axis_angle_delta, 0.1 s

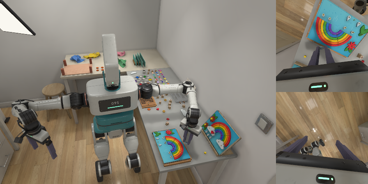R 330 -420 232, 0 0 -100, -64 -77 0, 128. L 366 443 88, 1 0 -100, -84 -54 -1, 22. Base. Camera 1016 -99 1064, -77 22 -59, 26 96 2

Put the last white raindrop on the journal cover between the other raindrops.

right position: 0.0 0.0 0.0
left position: -1.2 -2.4 0.0; rotation: -0.02 0.02 -1.00 18.0; gripper: 0.0
base: 0.0 0.0 0.0
